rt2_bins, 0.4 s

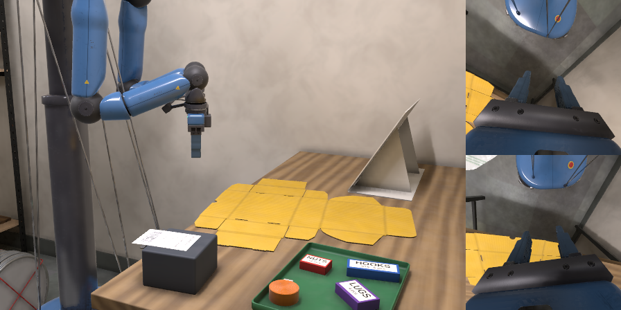R 334 -141 130, -1 8 -100, -14 99 8, 50. L 302 95 130, 0 0 -100, -14 99 0, 50. Base. Camera 521 -1574 454, -5 97 -23, 100 5 1

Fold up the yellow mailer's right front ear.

0 128 128 128 128 128 128 119 128 128 128 128 128 128 119 141 116 120
